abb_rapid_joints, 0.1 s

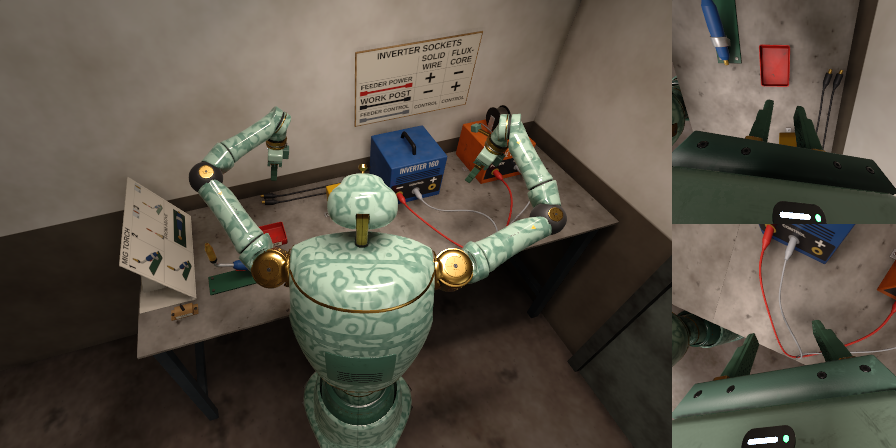R joints 124 67 -86 89 -116 127 -74, 504 -384 1130, 16 25 -96, 83 -55 -1, 76. L joints 144 43 -117 92 -113 128 -88, 500 303 1121, -4 19 -98, 99 12 -2, 30. Torso joints 259. Base. Camera -544 18 2020, 67 5 -74, 4 -100 -3
T_ROB_R: MoveAbsJ [124.4,66.7,-85.7,88.7,-116.0,126.7,-73.8], vmax, fine, tool0;
T_ROB_R: g_MoveTo 75.6;
T_ROB_L: MoveAbsJ [143.8,43.2,-117.3,91.7,-112.8,128.4,-87.8], vmax, fine, tool0;
T_ROB_L: g_MoveTo 29.7;
Set_torso [258.9];
Set_base [0.0,0.0,0.0];

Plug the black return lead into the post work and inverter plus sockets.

T_ROB_R: MoveAbsJ [124.4,66.9,-85.7,88.4,-116.0,126.6,-74.2], vmax, fine, tool0;
T_ROB_L: MoveAbsJ [143.8,42.9,-117.2,91.6,-112.7,128.5,-87.6], vmax, fine, tool0;
Set_base [-1.6,26.6,-0.9];
